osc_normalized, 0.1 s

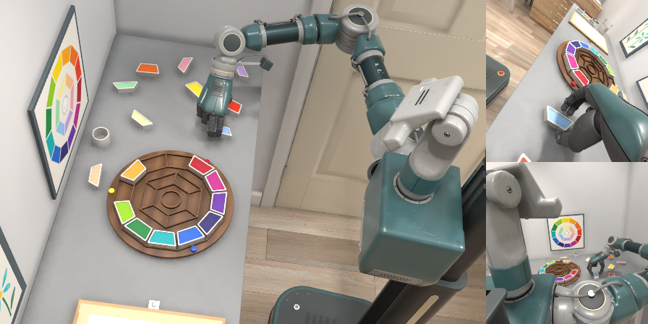R 478 -264 33, -1 1 -100, 4 100 1, 33, tips 15 22 124, 24 70 125, 6 69 125, -10 40 66, -22 39 59. Base. Camera 359 693 1181, 2 -60 -80, -98 -19 11

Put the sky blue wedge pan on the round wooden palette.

[-0.001, 0.002, -0.020, 0.000, 0.000, 0.000, 0.45, 0.000, 0.008, 0.000, 0.000, -0.008, 0.000, 0.000, -0.011, 0.000, 0.000, 0.000, 0.000, 0.000, 0.000, 0.000, 0.000, 0.000, 0.000]
